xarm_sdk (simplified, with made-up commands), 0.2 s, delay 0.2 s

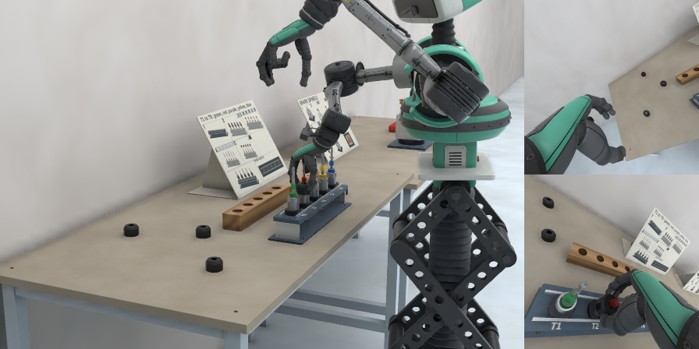R 383 -3 930, 0 1 -100, 81 -58 -1, 34, tips 15 21 124, 25 70 126, 6 72 125, -10 43 56, -22 42 51. L 361 427 1279, 0 0 -100, -100 9 0, 60, tips 15 -9 124, 24 -84 125, 7 -84 125, -10 -41 66, -22 -39 60. Base. Camera 86 2038 1473, 19 -95 -24, -98 -20 0
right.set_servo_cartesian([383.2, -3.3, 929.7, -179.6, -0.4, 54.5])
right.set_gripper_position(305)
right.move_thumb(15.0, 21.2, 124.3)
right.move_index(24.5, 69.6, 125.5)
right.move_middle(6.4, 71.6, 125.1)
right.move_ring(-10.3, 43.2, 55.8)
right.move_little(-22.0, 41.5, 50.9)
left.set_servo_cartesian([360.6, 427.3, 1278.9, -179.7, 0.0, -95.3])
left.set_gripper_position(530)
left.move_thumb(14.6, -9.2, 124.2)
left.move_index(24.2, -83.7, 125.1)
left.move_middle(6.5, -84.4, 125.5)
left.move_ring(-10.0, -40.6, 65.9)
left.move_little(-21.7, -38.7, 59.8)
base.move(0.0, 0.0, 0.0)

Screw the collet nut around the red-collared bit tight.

right.set_servo_cartesian([383.7, -3.5, 929.3, -180.0, 0.1, 27.8])
right.set_gripper_position(173)
right.move_thumb(17.6, 47.3, 117.2)
right.move_index(22.2, 56.9, 122.2)
right.move_middle(6.1, 59.7, 121.2)
right.move_ring(-10.8, 42.8, 55.4)
right.move_little(-21.2, 40.7, 51.6)
left.set_servo_cartesian([360.8, 426.8, 1279.2, -179.7, 0.0, -95.3])
left.move_thumb(14.6, -9.5, 124.1)
left.move_index(24.2, -83.8, 125.1)
left.move_middle(6.6, -84.6, 125.5)
left.move_little(-21.4, -38.6, 59.8)
